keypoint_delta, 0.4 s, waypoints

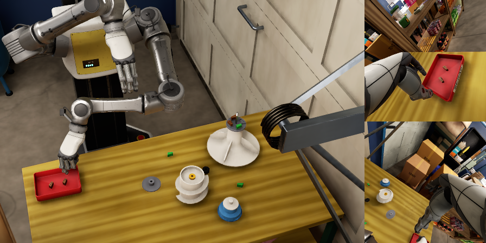R -162 1016 1224, 0 100 0, 33 0 -95, 104, tips 9 -10 133, 25 112 135, 7 113 135, -11 113 131. L -405 1444 1214, 0 100 -1, 37 1 93, 29, tips 13 -19 134, 16 -82 136, 7 -47 79, -11 -44 71. Base. Camera 1544, 1 70 71, 100 -1 0

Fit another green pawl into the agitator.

R502500500499500500499500500 L634431535493500510509501496t500500500i500500500m500500501r500500500 B500500500
